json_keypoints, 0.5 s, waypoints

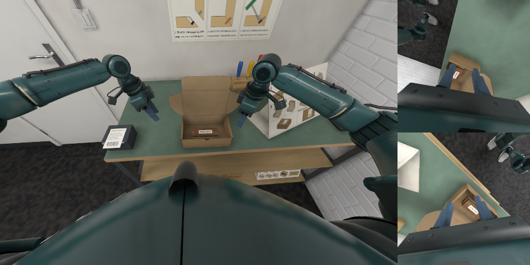R 463 -211 202, 6 4 -100, -82 58 -3, 51. L 520 143 201, 0 -30 -95, 98 17 -5, 40. Base. Head -4 51. Camera 105 -5 585, 62 -5 -78, -8 -100 0
{"right": {"points": [456.0, -215.4, 321.5, 491.9, -230.9, 202.7, 434.2, -190.4, 200.9]}, "left": {"points": [519.6, 179.1, 315.1, 549.4, 147.8, 199.2, 490.6, 137.5, 202.4]}, "base": [0.0, 0.0, 0.000], "head": [-0.078, 0.899]}

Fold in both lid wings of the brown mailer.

{"right": {"points": [456.2, -215.7, 321.3, 491.9, -231.3, 202.5, 434.3, -190.7, 200.7]}, "left": {"points": [519.6, 178.8, 315.0, 549.5, 147.5, 199.2, 490.7, 137.2, 202.3]}, "base": [2.5, 12.0, -0.051]}
